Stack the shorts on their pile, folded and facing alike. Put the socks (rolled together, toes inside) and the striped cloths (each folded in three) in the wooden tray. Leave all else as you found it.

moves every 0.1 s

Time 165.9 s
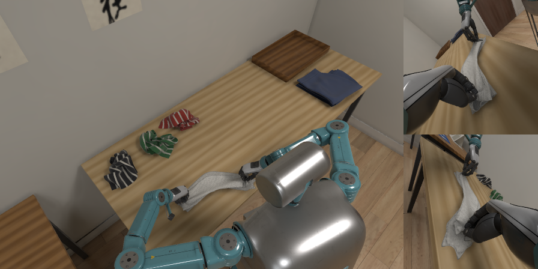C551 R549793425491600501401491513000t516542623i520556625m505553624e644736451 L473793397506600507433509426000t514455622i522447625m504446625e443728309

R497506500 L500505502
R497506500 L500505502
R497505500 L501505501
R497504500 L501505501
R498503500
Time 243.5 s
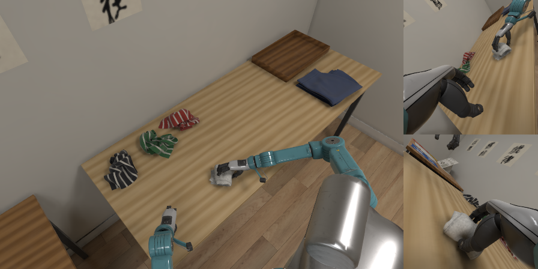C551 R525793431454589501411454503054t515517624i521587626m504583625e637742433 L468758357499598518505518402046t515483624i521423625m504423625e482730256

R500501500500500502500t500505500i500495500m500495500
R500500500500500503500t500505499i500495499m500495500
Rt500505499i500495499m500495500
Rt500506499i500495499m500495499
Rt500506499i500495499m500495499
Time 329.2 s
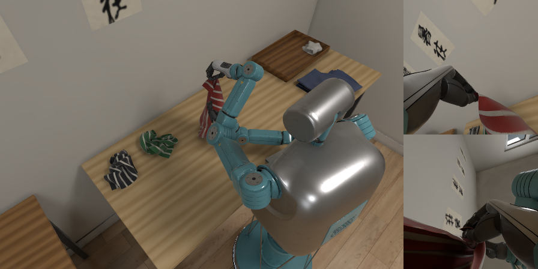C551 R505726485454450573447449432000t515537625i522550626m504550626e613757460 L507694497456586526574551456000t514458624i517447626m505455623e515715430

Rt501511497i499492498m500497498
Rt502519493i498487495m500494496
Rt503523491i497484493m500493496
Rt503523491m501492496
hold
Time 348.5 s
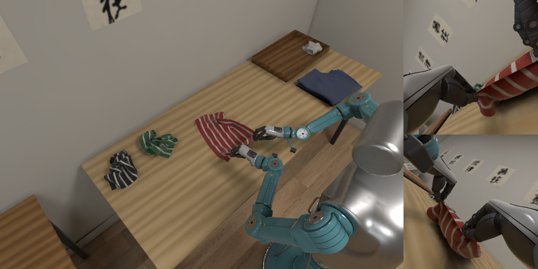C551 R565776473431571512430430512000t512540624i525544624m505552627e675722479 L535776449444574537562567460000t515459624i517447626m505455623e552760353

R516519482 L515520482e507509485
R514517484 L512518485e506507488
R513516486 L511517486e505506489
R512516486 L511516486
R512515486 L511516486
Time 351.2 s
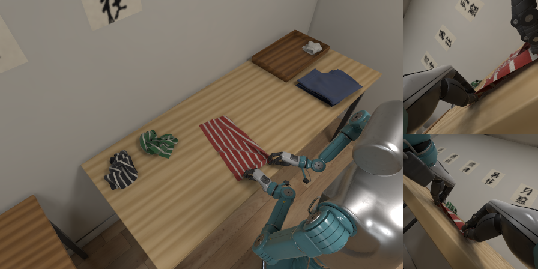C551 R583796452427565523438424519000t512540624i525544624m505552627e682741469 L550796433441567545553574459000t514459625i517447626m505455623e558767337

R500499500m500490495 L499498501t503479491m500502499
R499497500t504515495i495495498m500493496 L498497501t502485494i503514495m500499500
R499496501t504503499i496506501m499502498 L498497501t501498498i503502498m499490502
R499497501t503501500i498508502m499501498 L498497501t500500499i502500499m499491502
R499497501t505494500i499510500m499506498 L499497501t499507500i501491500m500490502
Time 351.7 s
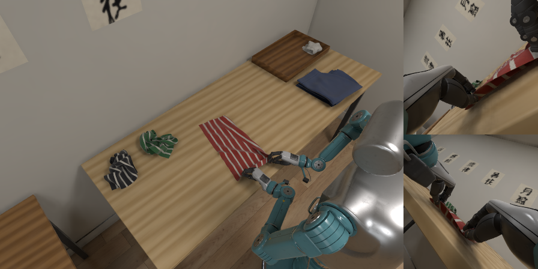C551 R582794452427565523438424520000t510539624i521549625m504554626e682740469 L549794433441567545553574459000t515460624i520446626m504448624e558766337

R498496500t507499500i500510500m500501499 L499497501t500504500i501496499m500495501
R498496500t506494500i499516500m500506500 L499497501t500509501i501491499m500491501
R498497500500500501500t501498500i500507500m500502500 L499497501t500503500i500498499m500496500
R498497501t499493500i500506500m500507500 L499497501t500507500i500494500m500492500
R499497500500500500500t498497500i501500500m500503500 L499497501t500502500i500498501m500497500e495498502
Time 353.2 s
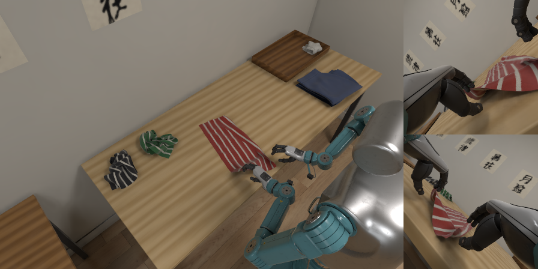C551 R589786454446579529432438540043t515518624i521576625m504576625e686736472 L552786430457579544554561443044t515482624i522424626m504424625e550763331

R502484510493512489500t500493500i500506500m500507500 L492484503491507491500t500506500i500494500m500494500
R502485509493512489500t500498500i500502500m500502500 L492485503491506492500t500502500i500499500m500499500
R502487508495511491500t500494500i500505500m500505500 L493487502492505493500t500505500i500495500m500495500e483488505
R500490505496508493500e494502500 L495489502494504494500t500504500e485489505
R499491503496507494500e508523486 L496491501495504495500
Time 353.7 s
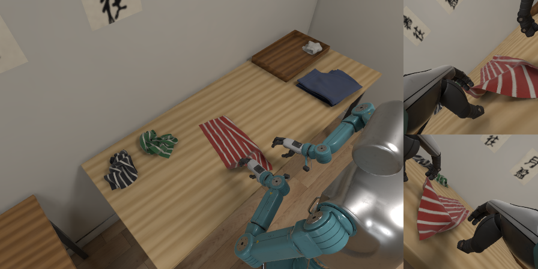C551 R591779458465589529432454558054t515512624i521581625m504582625e682733474 L549780431472589536555546430055t515488624i522418626m504418625e541757332

R502493505497506495500e516532477 L497493501496503497500
Re513521484
L499499500
R499500501
L500500500500500499500
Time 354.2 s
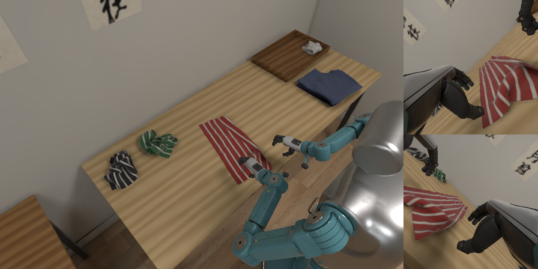C551 R591778460469591529433458562055t515511624i521582625m504582625e686741468 L548778431474590534555543428056t515489624i522418626m504418625e539755332

hold
L500500500500500500500
R500500501 L499500501
R495497510501496503500 L493501506498501498500
R490494521503492506500 L486502512496503494500
R488492527504491508500 L482503516495504493500
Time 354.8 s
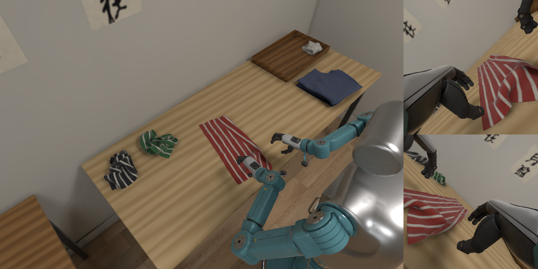C551 R589777464464589529432454557055t515511624i521582625m504582625e689739469 L546779433478592532555538426056t515489624i522418626m504418625e537754334

R487491528505490509500 L482503516494504493500
R487491527505490509500 L482502516494504492500
R487491528504490508500 L482502516495504492500
R486491528504490508500 L482503516495504493500
R486491528504490509500 L482503516495504493500
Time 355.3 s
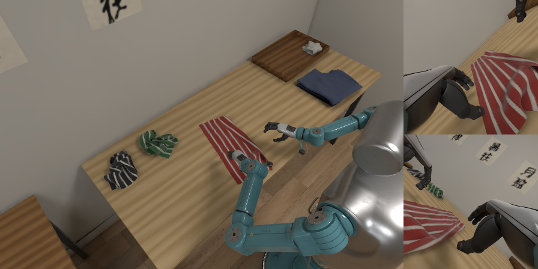C551 R581772478446580528431440540056t515511624i521582625m504582625e694733472 L537781441493597523553523418056t515489624i522418626m504418625e532748340

R487491528505490509500 L482502516495504492500
R487491527505490509500 L482502516495504492500e491485516
R486491527504489508500 L482503516495504493500
R486492526504489508500 L482503516495503493500
R488493522504491507500 L485502513496503494500
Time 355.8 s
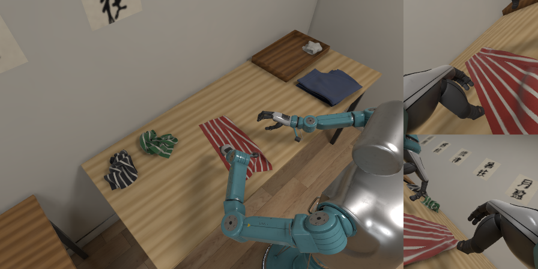C551 R573766492430568521436426522056t515511624i521582625m504582625e692737470 L527782449508599513549507413056t515489624i522418626m504418625e528741348

R490495517503494506500 L488501511497503495500
R492496517503495505500 L489502509497502496500
R496498514502496503500 L492502507498501497500
R499499508 L496500504499501498500
hold
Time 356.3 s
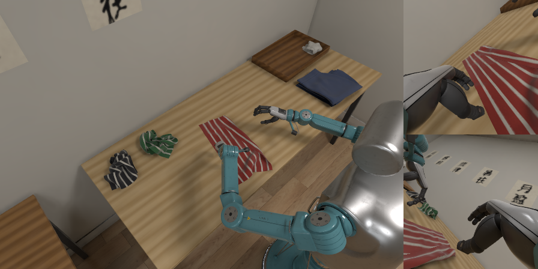C551 R569765500424562517439422514056t515511624i521582625m504582625e684753458 L523783453516598508546500411056t515489624i522418626m504418625e528738354

hold
R500499500
hold
R499500499
R497500494499498500500
R493500487497494499500
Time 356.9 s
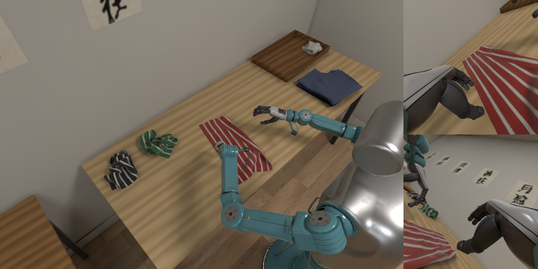C551 R568765498423562515439422513056t515511624i521582625m504582625e684753458 L523783453516598508546500411056t515489624i522418626m504418625e528738354

R490501480495491498500e493500501
R488502473494489497500e492500500
R486503467492488494500e490499502
R486505462491486491500e489497504
R488509460489486488500e488497505
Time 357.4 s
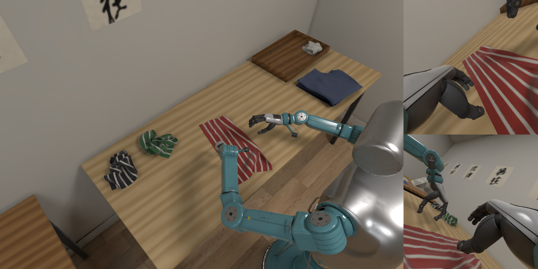C551 R562767480430571490429431509056t515511624i521582625m504582625e680752459 L523783453516598508546500411056t515489624i522418626m504418625e528737354

R490512458489486485500e487496505
R493515459489488481500e485495505 L500500500
R497517463489491478500e484494506
R501519468490496474500e484493506
R504520475493500472500e483493506
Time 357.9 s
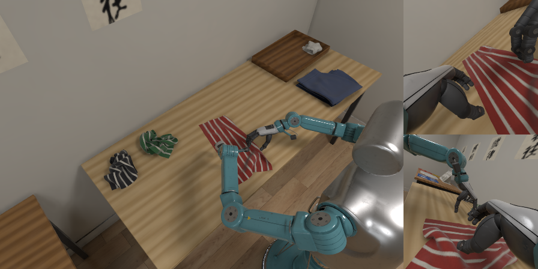C551 R562777460465588467406465507056t515511624i521582625m504582625e672750462 L523783453516598508546500411056t515489624i522418626m504418625e528737354

R506519483495506471500
R507518492498511472500
R508515500501517474500
R508511506504521476500e484490506
R507506512506524480500e484488506
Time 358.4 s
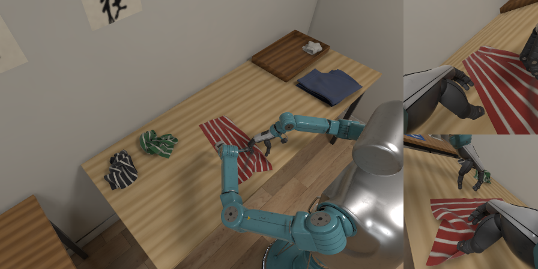C551 R567785459500596472406510533056t515511624i521582625m504582625e663746464 L523783453516598508546500411056t515489624i522418626m504418625e528738354

R505501517509527485500e485489505
R504496519510528489500e486490504
R503493520511527493500e487491503
R502490520511525496500e488492503
R502489518511522499500e490493502
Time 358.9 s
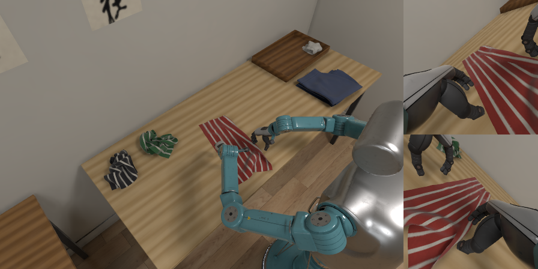C551 R569782470505599488435512575056t515511624i521582625m504582625e656741466 L523783453516598508546500411056t515489624i522418626m504418625e528738354

R501488515510519501500e492494502
R500489512509516502500e494494501
R500492509507512502500e495496501
R500494506504507502500
hold
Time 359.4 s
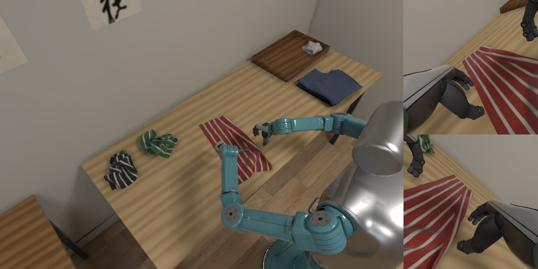C551 R569778475500600500453500588056t515511624i521582625m504582625e653738467 L523783453516598508546500411056t515489624i522418626m504418625e528738354

hold
hold
R499507499t500498500i500503500m500503500 L502505501499500501500
R497514498i500502500m500502500 L505510503
R496518497t500493500i500507500m500507500 L508513504499500502500
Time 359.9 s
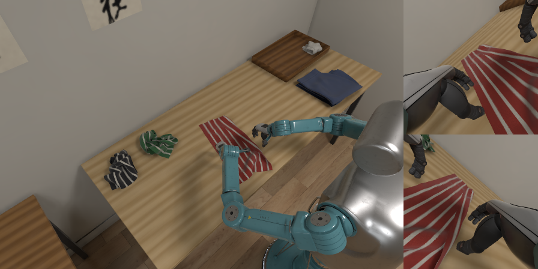C551 R568781475500600500453500588059t515510624i521584625m504584625e653739466 L524786454515599507546500411056t515489624i522418626m504418625e529738355

R496517497t500498500i500502500m500502500 L508512504
R496517496t500494500i500506500m500506500 L507512503499499502500
R496516497501501499500t500493500i500507500m500507500 L507512503
R498516498 L504512502500500501500
R499515499500500500500 L502512501
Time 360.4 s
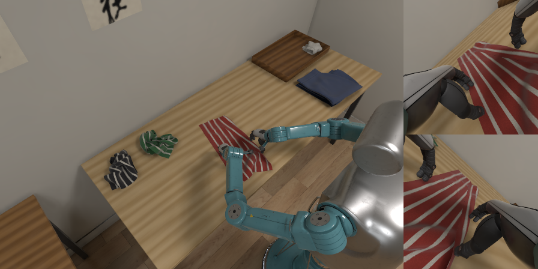C551 R567790474501600500454500589078t515501624i521593625m504593625e651742463 L527792455512599506547500412056t515489624i522418626m504418625e533741357

R500514499 L501512501
R499514500 L502511501
R499514500 L501511500
R500513500e501502499 L501511500
R504508502e505500502 L500507500499500501500
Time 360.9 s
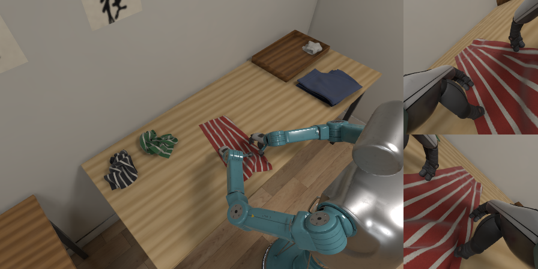C551 R567797473501600500453500589079t515500624i521594625m504594625e651745461 L528797456512599507547501412056t515489624i522418626m504418624e535743358

R509503506
R512502507 L501504500498500502500m500499501
R512501507t500499500m501500500 L501504500498500502500
R511501507 L501504499498500502500
R511501507i500501500 L501504499498500502500m500498502
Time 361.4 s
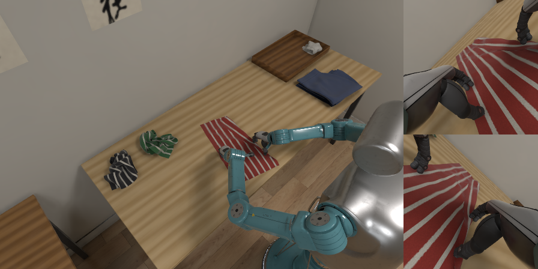C551 R572797477500600500454500589080t515499624i521594625m504594625e656745463 L528797456507600505547501412056t515489624i522418626m504419624e535743359

R512501507
R512501507 L500504499498500501500
R511500508 L500504499497500502500m500497501
R511500508
R512500508t500501500 L500504499498500501500
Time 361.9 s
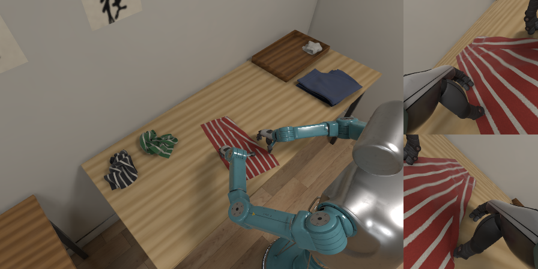C551 R579797481501600500454500589081t515499624i521595625m505594625e663744465 L528797456504600503547501411056t515489624i522418626m504419625e535742360

R512500507 L500504499498500502500
R512500507 L500504499498500502500m500496502
R512500507e512495505 L500504499498499502500
R512500508 L500504499498499502500
R511500507 L500504499498500501500m499496501
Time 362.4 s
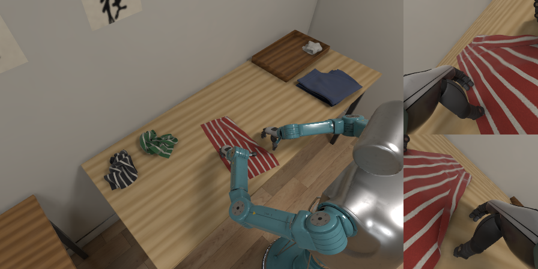C551 R585797485500600500454500589080t515500624i521595625m505594625e669743467 L528797456500600502547501412056t515489624i522418626m504418626e536742361

R507501504 L500504499498500500500
hold
L499504499
Lm500496501
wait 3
R499500501
hold
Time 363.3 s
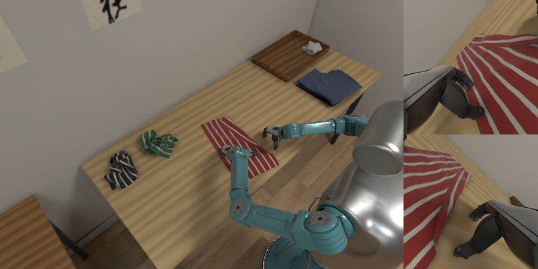C551 R586797486501600500454500589080t515500624i521595625m505594625e671742468 L528797456499600501547501412056t515489624i522418626m504418626e536742361

R499501500 Lm499495500
R499501500
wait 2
R495492501t500497500i500502500m500503500 Lm500497501
R490485501 Li499500500
R488481501t500495500i500504500m500505500 Lm500498501
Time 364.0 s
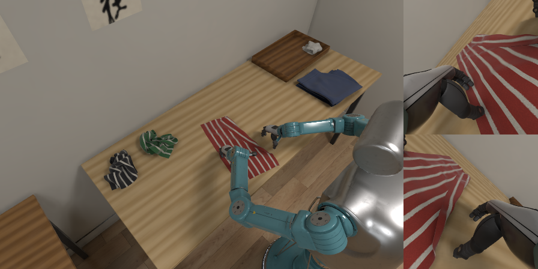C551 R584794486500600500454500589084t515497624i521596625m504596625e669742468 L528797456500600501547501412057t515488624i521417625m504417625e536742361

R487483502500499500500t500498500i500502500m500502500
R480488503499495502500t500497500i500503500m500503500
R473495503498491503500t500498500i500503500m500503500 Li500501500
R469498503497488504500t500497500
R469499502497488504500i500502500m500502500
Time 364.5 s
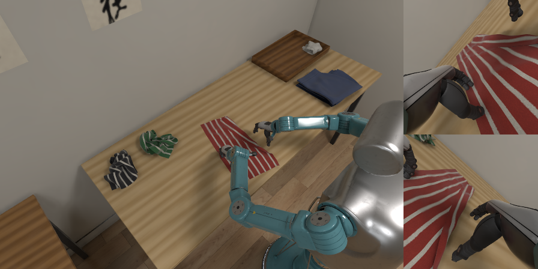C551 R573789486497600497444501583093t515493624i521601625m504601625e662739469 L528797456500600501547501412056t515488624i521418625m504417625e536742361

R469499503497488504500t500498500m500502500 Lm500498501
R469499503497488504500t500498499i500502499m500503500 Lt501501500
R469499503497488504500 Lm501499501
R471500502497489504500e480492498 Li501500500
R479505501499492503500i500501500
